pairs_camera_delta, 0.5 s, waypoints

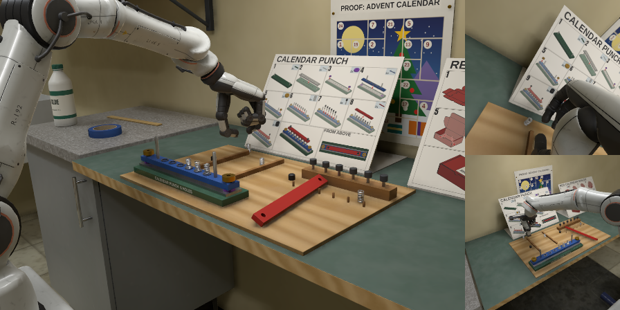R 30 -51 1267, 10 95 30, 87 -23 43, 12, tips 24 43 154, 25 91 157, 9 62 105, -14 57 94, -30 55 84. Base. Camera 1229, -5 -96 -28

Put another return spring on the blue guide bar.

position x=+18 y=+11 z=+36 rotation rx=+0.7 ry=+3.7 rz=+0.4 grip=+1 thumb thumb_x=+0 thumb_y=+0 thumb_z=+0 index index_x=-1 index_y=+0 index_z=+0 middle middle_x=+0 middle_y=+0 middle_z=+0 ring ring_x=+0 ring_y=+0 ring_z=+0 little little_x=+1 little_y=+0 little_z=-1 | base forward=+0 left=+0 turn_left=+0.0
